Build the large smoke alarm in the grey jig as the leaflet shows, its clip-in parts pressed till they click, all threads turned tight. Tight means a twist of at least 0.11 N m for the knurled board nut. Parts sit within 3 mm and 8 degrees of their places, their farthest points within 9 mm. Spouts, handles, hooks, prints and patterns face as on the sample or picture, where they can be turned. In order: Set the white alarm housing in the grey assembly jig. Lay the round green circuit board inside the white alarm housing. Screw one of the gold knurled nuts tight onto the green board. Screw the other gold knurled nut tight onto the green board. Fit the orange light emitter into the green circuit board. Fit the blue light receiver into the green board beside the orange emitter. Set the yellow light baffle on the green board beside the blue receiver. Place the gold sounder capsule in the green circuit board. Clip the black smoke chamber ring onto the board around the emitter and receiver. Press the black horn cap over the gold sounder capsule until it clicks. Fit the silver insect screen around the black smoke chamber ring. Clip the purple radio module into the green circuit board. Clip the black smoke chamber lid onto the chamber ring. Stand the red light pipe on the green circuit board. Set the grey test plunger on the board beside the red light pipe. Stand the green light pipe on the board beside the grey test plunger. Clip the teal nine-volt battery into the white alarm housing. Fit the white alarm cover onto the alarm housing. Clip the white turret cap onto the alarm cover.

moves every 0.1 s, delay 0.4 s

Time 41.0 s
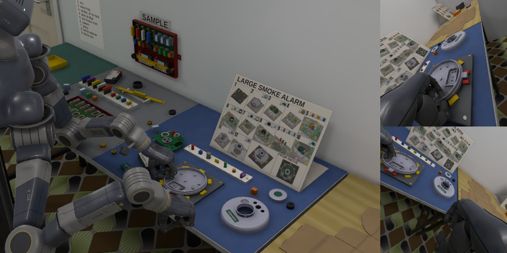C532 R489740502500600500582500557011t517528606i517565608m506543574r490540566l479539560e402721466 L477765588515598492403516517000t517463606i519446608m506455563r490457556l478458550e387752641

Lt500504501i500497500
L499500501t500505501i500496500
Li499493499m500501505r500502504l500501504
Lm500502507r500501504l500501503
Li499497500m500502508r500502507l501502506
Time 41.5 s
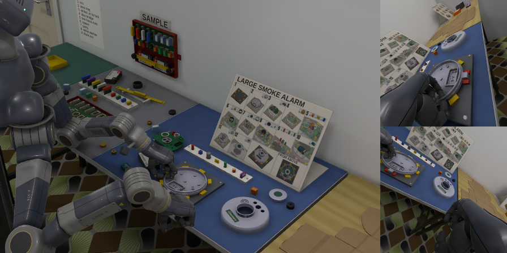C532 R489739502500600500582500557011t517528606i517565608m506543574r490540566l479539560e402721466 L477765588515599492403516517000t517463605i519445608m506455563r490457556l478458550e388752641

Lm500500506r500500504l501501502
L499498500m500499505r500500504l500500502
L499492500m500500502r500500502l500500502
L499484502m500499502r500500502
L499476507501499500500
